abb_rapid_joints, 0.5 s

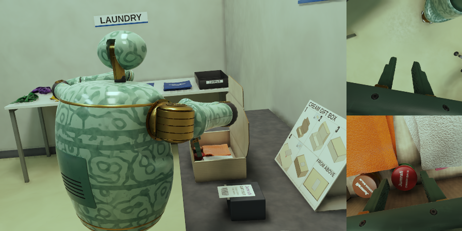R joints 86 -4 -94 71 107 -109 156, 488 54 55, 12 -13 -98, -71 -71 1, 58. L joints 105 82 -88 129 138 -119 -2, 348 353 198, 0 -1 -100, -100 0 0, 30. Torso joints 336. Base. Camera -579 -891 638, 67 69 -27, 70 -71 -8
T_ROB_R: MoveAbsJ [86.3,-4.3,-93.9,71.0,107.5,-108.6,156.3], vmax, fine, tool0;
T_ROB_R: g_MoveTo 58.1;
T_ROB_L: MoveAbsJ [104.8,82.0,-87.6,129.4,138.2,-119.4,-1.6], vmax, fine, tool0;
T_ROB_L: g_MoveTo 29.6;
Set_torso [336.4];
Set_base [0.0,0.0,0.0];

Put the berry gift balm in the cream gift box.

T_ROB_R: MoveAbsJ [93.0,-0.8,-89.9,74.9,118.3,-113.0,156.4], vmax, fine, tool0;
T_ROB_R: g_MoveTo 50.1;
Set_base [0.0,-0.1,0.0];
